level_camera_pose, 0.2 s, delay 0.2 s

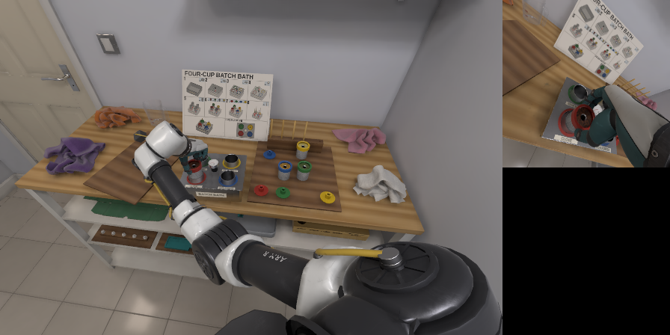R -197 551 567, 0 100 1, 27 -1 96, 46, tips 16 17 124, 24 78 125, 6 78 125, -10 42 56, -22 42 51. Base. Head -37 45. Camera 695, 0 70 71, 100 0 0
R451638392500600501527499596046t500500500i500500500m500500500r500500500l500500500 B500500500 E500500

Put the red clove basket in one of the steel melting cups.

R451646392500600501527499596031t501517497i499491499m500491498r499499501l501500500
